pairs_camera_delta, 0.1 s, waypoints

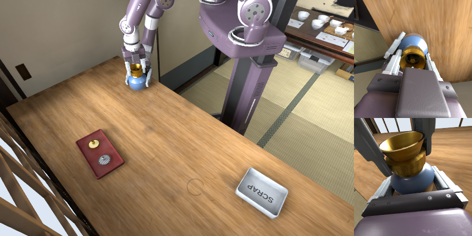R -198 -178 1043, -14 89 -43, -99 -12 9, 93. L -195 -227 1001, -2 67 74, -93 25 -25, 60. Camera 694, 2 -66 -75

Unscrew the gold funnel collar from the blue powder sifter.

R: position x=+0 y=+0 z=+1 rotation rx=-0.4 ry=+0.3 rz=-0.3 grip=-10 | L: position x=-1 y=+0 z=+0 rotation rx=+1.1 ry=-18.6 rz=-20.2 grip=-10
